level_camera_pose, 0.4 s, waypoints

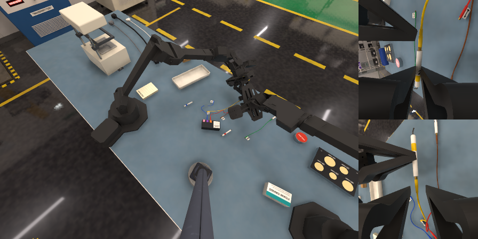R 290 539 385, -6 79 61, 41 58 -71, 20. L 327 544 427, 50 60 -62, -28 79 54, 5. Camera 649, 0 88 47, 100 0 0
R573635346494579561541558429020 L582636357550560438472579554005

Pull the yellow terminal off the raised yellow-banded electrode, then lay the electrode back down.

R573637348494579561540558429020 L582636357550560438471579554001
